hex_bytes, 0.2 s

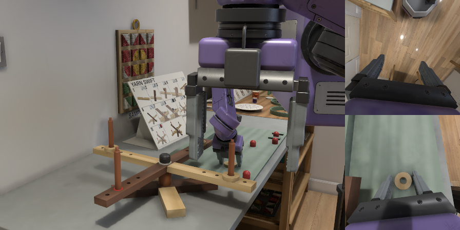R 205 462 1198, 21 82 53, 93 0 -37, 53. L 78 136 381, 0 100 0, 95 0 -32, 94. Base. Camera 490, 0 24 97, 100 0 0

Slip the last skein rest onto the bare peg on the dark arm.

800800800800800800A1D800800800800800800000800800800
